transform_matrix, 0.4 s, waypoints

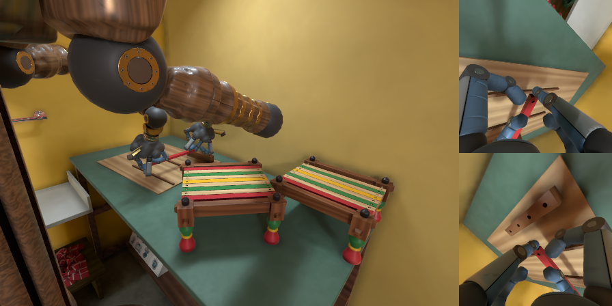R 754 189 86, 9 48 -87, -100 2 -9, 17, tips 0 -2 180, 34 0 132, 0 34 132, -34 0 132. L 456 241 86, 9 50 -86, -86 48 19, 18, tips 0 3 181, 34 0 132, 0 -34 132, -34 0 132. Base. Camera -127 -552 517, 80 47 -37, 52 -85 3
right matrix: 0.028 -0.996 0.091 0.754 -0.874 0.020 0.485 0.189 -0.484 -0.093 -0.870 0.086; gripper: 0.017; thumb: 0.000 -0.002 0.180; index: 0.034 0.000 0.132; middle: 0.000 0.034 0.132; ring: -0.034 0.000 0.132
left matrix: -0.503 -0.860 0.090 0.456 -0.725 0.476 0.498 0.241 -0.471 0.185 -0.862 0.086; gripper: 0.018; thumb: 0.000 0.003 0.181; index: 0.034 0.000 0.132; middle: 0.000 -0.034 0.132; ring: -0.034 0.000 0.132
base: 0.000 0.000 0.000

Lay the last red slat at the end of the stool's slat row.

right matrix: -0.122 -0.979 0.162 0.761 -0.864 0.185 0.469 0.086 -0.489 -0.083 -0.868 0.140; gripper: 0.001; thumb: 0.000 0.006 0.175; ring: -0.035 0.000 0.132
left matrix: -0.619 -0.765 0.178 0.478 -0.624 0.617 0.479 0.186 -0.476 0.186 -0.859 0.139; gripper: 0.002; thumb: 0.000 -0.006 0.175; index: 0.034 0.000 0.133; middle: 0.000 -0.035 0.132
